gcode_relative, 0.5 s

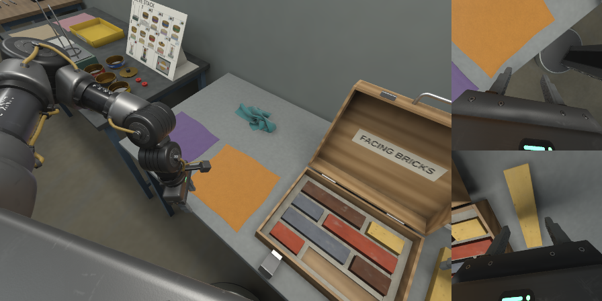R 383 -539 77, 0 0 -100, -44 -90 0, 73. L 361 210 119, 3 -19 -98, -97 -25 1, 60. Base. Head 17 52. Camera 122 23 709, 59 18 -78, 30 -96 0

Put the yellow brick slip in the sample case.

T1 G91 G1 X0.5 Y-1.2 Z-49.1 A-0.3 B0.0 C-0.3 S60.6
